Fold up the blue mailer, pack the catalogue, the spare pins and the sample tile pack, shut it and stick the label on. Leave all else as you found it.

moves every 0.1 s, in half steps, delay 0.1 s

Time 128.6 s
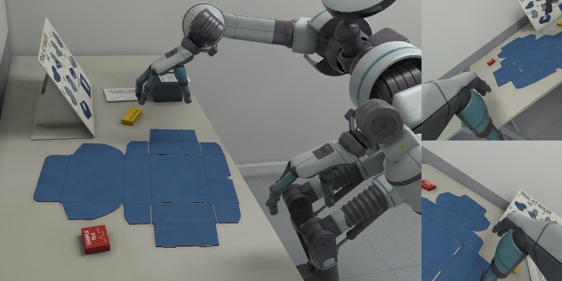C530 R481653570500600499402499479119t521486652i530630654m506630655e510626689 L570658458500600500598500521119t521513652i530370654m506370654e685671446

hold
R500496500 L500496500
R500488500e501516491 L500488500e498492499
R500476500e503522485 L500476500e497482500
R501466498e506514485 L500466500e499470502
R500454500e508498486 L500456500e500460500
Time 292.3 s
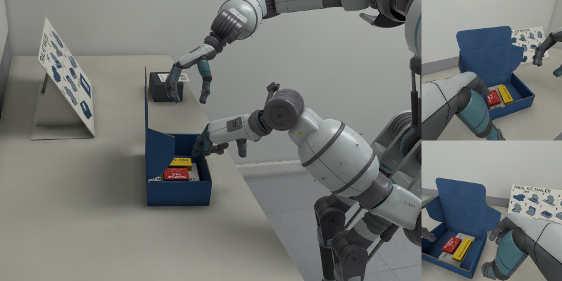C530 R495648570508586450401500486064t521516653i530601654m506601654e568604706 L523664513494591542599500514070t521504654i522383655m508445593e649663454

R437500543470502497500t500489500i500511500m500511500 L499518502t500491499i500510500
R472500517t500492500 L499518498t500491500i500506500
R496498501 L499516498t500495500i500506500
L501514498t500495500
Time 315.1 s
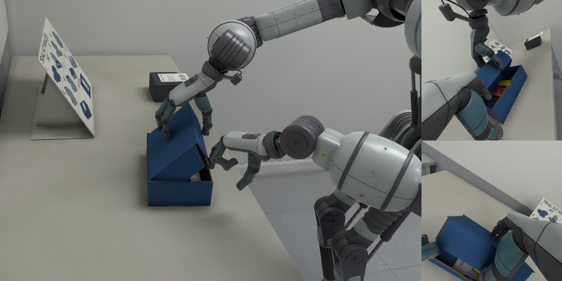C530 R499654525507600501401507486085t521506653i530611654m506612654e542620641 L528665491478597512589525462047t521489653i522396655m509446593e663630420

L491470468519452472500
L491474474515460477500i499499500
L496488486506478487500
Ri500499499
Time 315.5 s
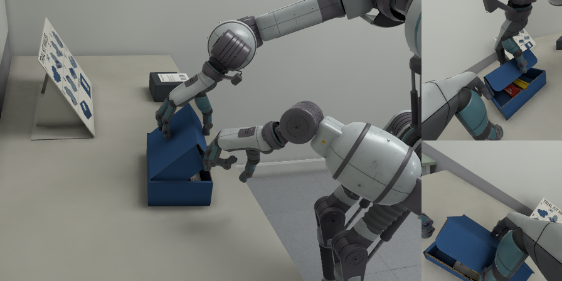C530 R499655525507600501401507486087t521504653i530612655m506612654e542620641 L527660486488598518598514489048t521489653i521395655m509446593e660634423

hold
R500500500500500500500 L500500500500500500500
Rm500500501 L496486486507480490500
L491470468518454474500
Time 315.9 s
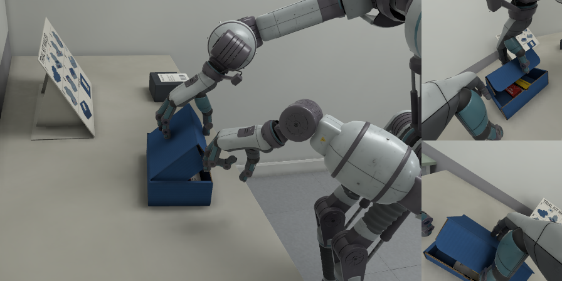C530 R500654525507600501401507486087t521504653i530612654m506612654e542620641 L527659485490598519599512494048t521489653i521395655m509446593e659635423

L491470468518456474500
L495486484510478486500
Ri499499501 L499498498501494496500
Rm501499500 L502500501
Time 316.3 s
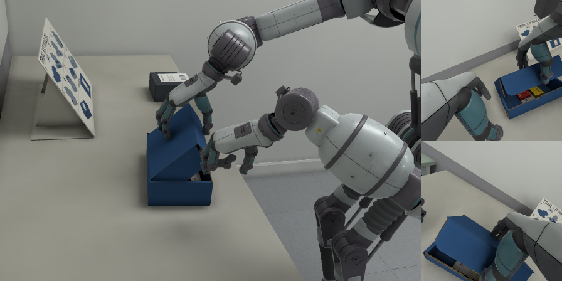C530 R499654525507600501401507486087t521504653i530612654m506612655e542620641 L526656481496596526599500515048t521489653i521395655m509446593e654637425

hold
hold
R504512499500502506500i500499500
R509522499498502514500
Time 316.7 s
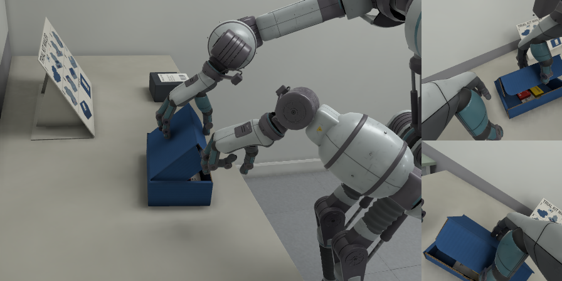C530 R499655525505600501401505486087t521504653i529612655m506612655e542620641 L526655481496597525599500515048t521489653i521395655m509446593e654637425

R511528499497502518500
R509528499497500518500m499499500
R506530500499500518500
R506530500498500520500m499499499
